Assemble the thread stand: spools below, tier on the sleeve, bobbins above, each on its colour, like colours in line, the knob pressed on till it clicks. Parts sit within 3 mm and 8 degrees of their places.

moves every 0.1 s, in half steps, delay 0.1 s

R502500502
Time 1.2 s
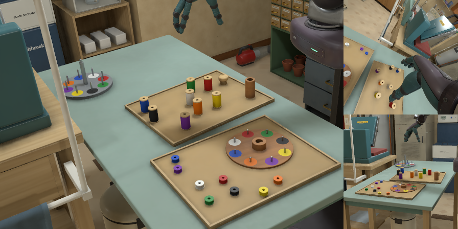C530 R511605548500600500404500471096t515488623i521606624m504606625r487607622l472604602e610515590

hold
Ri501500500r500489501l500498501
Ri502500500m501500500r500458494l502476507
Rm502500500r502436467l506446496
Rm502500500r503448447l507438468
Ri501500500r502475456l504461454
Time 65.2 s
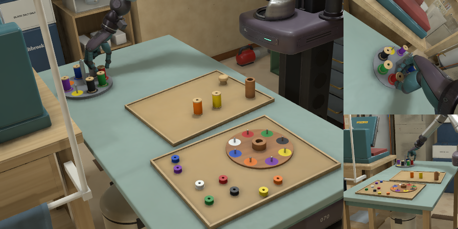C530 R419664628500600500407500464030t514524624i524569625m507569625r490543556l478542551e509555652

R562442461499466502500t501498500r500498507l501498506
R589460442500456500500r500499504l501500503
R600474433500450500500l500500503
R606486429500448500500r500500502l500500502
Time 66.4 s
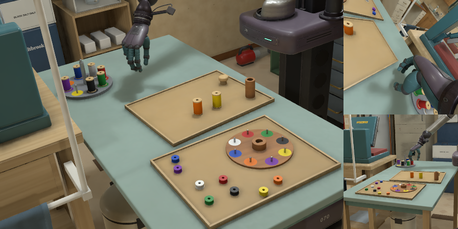C530 R464654597500600500460500408036t515521624i524572625m507572625r490540566l479540559e525545665

R608498430498450499500
R608498430501448498500
R609500428501448498500
R609498428500448500500
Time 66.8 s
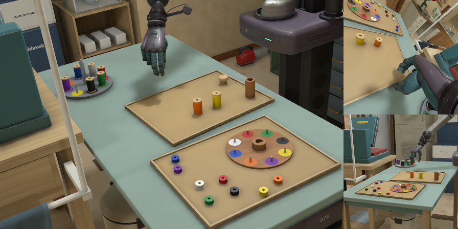C530 R479654587500600500484500401036t515521624i524572625m507572625r490540566l479539560e525545666

R608498430500450500500
R608498430500450500500
R608500430500450500500
R608504430498448499500
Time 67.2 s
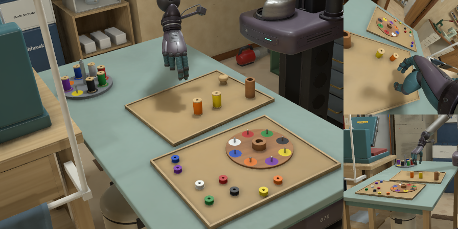C530 R499654574500600500516500401036t515521624i524572625m507572625r490540566l479539560e521545660

R605506431498450499500
R597512436498458499500
R585518445500466500500
R564526460
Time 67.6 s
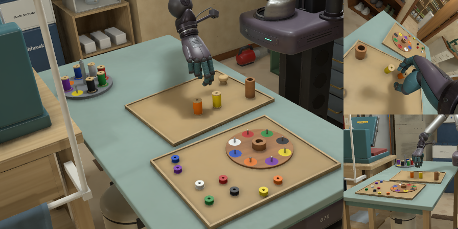C530 R513655564500600500538500407036t515521624i524572625m507572625r490540566l479539560e517547655

R542530473
R524524488
hold
hold
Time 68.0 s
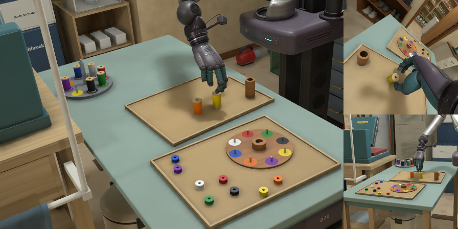C530 R520660560500600500544500410036t515521624i524572625m507572625r490540566l479539560e512549647

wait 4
R499498502
hold
R499498502500498500500
hold
hold
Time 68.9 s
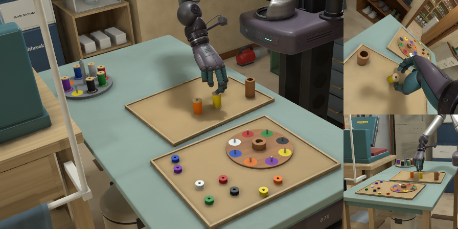C530 R520660560500600500544500410036t515521624i524572625m507572625r490540566l479539560e512549648

R502500501
hold
R502508501
R504520501
R504530501
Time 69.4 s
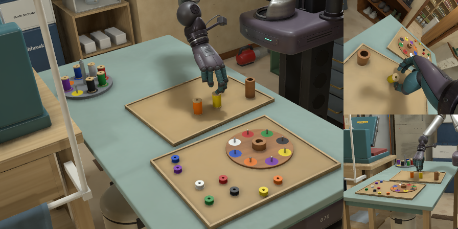C530 R520661560500600500544500410036t515521624i524572625m507572625r490540566l479539560e511550647

R504534501
R503530503t500504500i500496500m500491500
R502520501
Rt500504500i500495500m500496500
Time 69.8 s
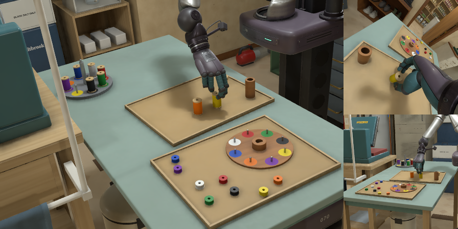C530 R520665560500600500544500410035t515522624i524572625m507571625r490540566l479539560e509552646

R502504501t500503500i500495500m500497500
Rt500498500
Rt500501500i499500500m500499500
Rt500507499i499499499m499498499r500500498l500501498
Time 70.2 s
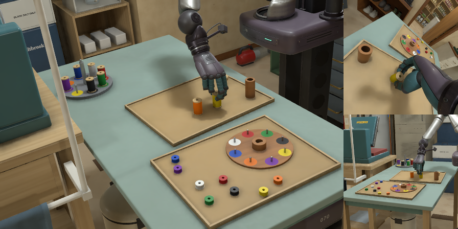C530 R520667560500600500544500410026t515524624i524565625m507564625r490540566l479539560e508553646

Rt501509499i500498499m499497499r500500497l500500497
hold
Rt500507498i500495499m500496498r500500497l501500497
R500494500500502500500t500509498i499494499m500495498r500500497
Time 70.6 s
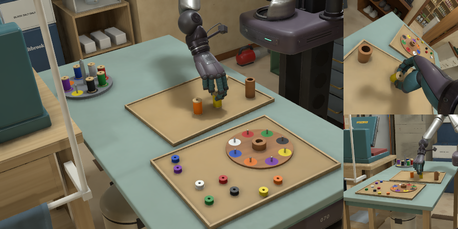C530 R520667560500600500544500410023t515527624i524566625m506564625r490540564l479539557e508553646

R499472502500504500500t500510497l501501498
R494446504500508500500t501511498i499494499m500494499r500500497l500500498
R472418513500516500500t501512497l500500498e558444533
R442406523500524500500i499493498m500494498r500500497l500500498e569442543
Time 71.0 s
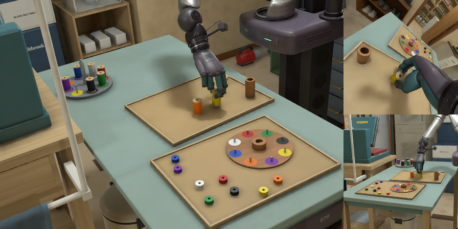C530 R519662560500600500542500409022t515528624i524565625m506563625r490540560l479540554e512549648

R406416535500530500500t501513497m500493497l500501498e561456549
R381438543500532500500t502514496i499492498r499501498e541480545
R366464548500532500500t502516496i499492498m500493497l500501499e518500537
R360482552500532500500l500501499e504512529
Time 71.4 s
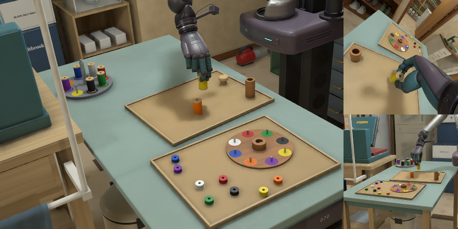C530 R505649565500600500527500404021t515528624i524565625m506563625r490541558l479540552e520543655

R358494553500532500500r500501499e492520521
R358498553500532500500l500501499
R358500553500534500500
R359500551500534500500r500501499
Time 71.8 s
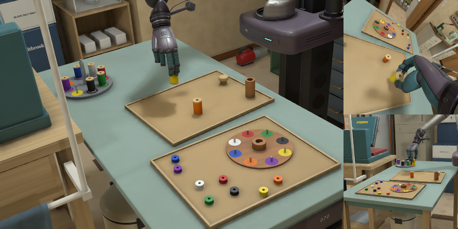C530 R484648572500600500512500401021t515528624i524565625m506563625r490542557l478541551e519546658

R359498551500534500500
R359498551499532502500
R358498553501532503500
R358500553501532503500
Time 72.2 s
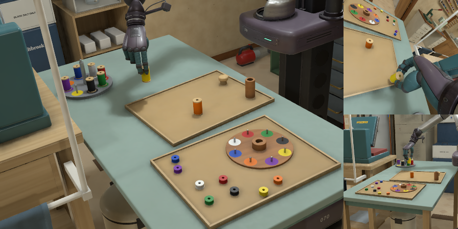C530 R461648580501600500493500400021t515528624i524565625m506563625r490542556l478542551e515551659

R359500551502532501500
R359500551500534500500
R359498551500532500500
R359498551499534502500
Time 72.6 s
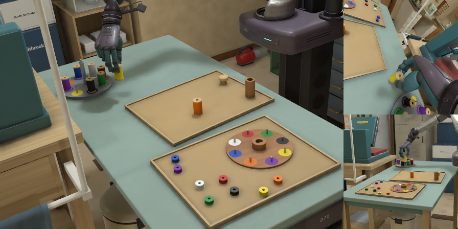C530 R435648590501600500473500404021t515528624i524565625m506563625r490542556l478542551e507559655

R359502551501532503500
R362508548501532503500
R374518544501528503500
R391526538501522503500
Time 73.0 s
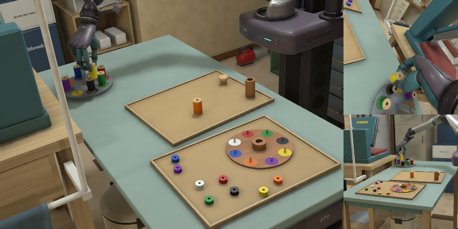C530 R412649598501600500456500410021t515528624i524565625m506563625r490542556l478542551e499571649

R425534529
R452536518i498491497r500501500
R479526509500502500500
hold
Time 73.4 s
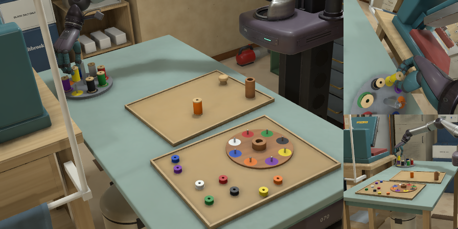C530 R400654602500600500450500413021t515528624i524565625m506563625r490542556l478542551e495580645

hold
hold
hold
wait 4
R503506499
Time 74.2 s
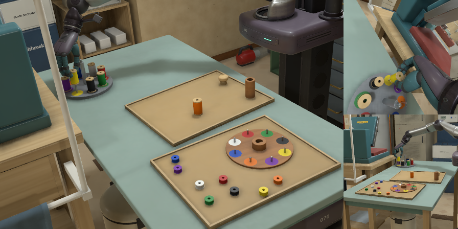C530 R399656603501600500450500414021t515528624i523564625m506563625r490543556l478542551e494583644

R503516499
R503530499
R503540499
R503544499
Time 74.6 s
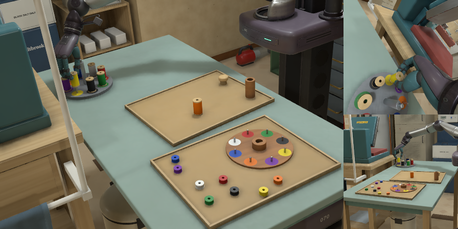C530 R399660603501600500450500414021t515528624i523564625m506563625r490543556l478542551e493585644

R503542499
R503528499
hold
hold
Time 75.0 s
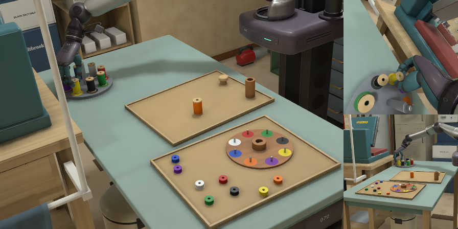C530 R399666602501600500450500414021t515528624i523564625m506563625r490543556l478542551e493588643

hold
Rt501512496i499494498m500495498
R503496499t500504499i500498499m500498499
Rt500499500i500501500m500501500
R503492499t500497500i500503500m500503500
R503470499t500495500i500505500m500505500
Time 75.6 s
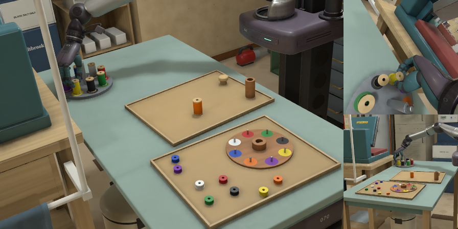C530 R399665602501600500450500414024t515526624i524566625m506564625r490543556l478542551e493588643

R510448497500496500500t500494500i500507500m500509500r500498503l500498504
R541436481499488502500t500496500i500505500m500507500r500497504l500499503
R580440464500478500500t500499500r500499505l501498506
R612458446500470500500r500499503
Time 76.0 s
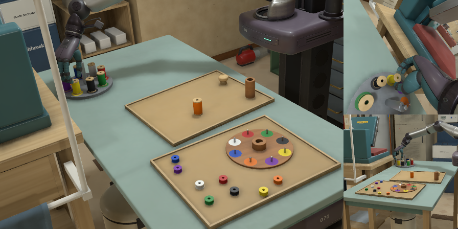C530 R401658601500600500452500412037t515521624i524572625m506572625r490541559l478540554e495580646

R630474440500466500500l500500503
R636488436500466500500r500500502l500500502
R638494435500466500500r500500502l500500502
R638496435500466500500l501499502e530452522
